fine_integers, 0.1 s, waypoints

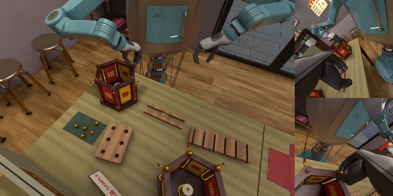R 314 -173 988, 0 0 -100, -46 89 0, 9, tips 16 34 124, 24 59 125, 7 57 125. L 360 141 1034, 0 0 -100, 2 100 0, 30, tips 15 -25 125, 24 -69 125, 7 -69 125. Base. Camera 907 -156 1500, -60 6 -80, 7 100 3
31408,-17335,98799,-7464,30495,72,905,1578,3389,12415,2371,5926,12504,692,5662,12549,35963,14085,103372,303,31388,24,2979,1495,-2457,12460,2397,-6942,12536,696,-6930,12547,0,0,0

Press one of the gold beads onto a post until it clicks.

31436,-17446,97499,-7478,30515,36,0,1756,5197,11750,2188,4970,12149,620,4805,12179,36015,13993,103359,303,31393,27,3018,1511,-2452,12457,2393,-7009,12534,693,-6996,12545,47,53,2
